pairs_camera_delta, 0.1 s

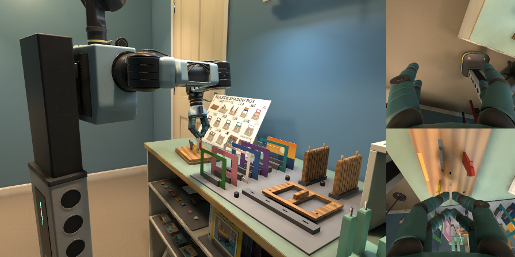R 31 28 1126, 11 99 -11, 93 -7 37, 0, tips 19 -8 131, 19 8 131, -19 6 131, -19 -6 130. L -390 -234 1370, -2 98 21, 72 16 -68, 112, tips 19 66 131, 19 -66 131, -19 -66 131, -19 66 131. Base. Camera 1203, 2 -98 -21

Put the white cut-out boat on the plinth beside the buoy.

R: position x=+0 y=+5 z=+1 rotation rx=-0.2 ry=+0.1 rz=-0.5 thumb thumb_x=+0 thumb_y=+7 thumb_z=-3 index index_x=+0 index_y=-10 index_z=-5 middle middle_x=+0 middle_y=-8 middle_z=-4 ring ring_x=+0 ring_y=+8 ring_z=-4 | L: position x=+0 y=+0 z=+0 rotation rx=+0.1 ry=+0.0 rz=+0.0 | base forward=+0 left=+0 turn_left=+0.0
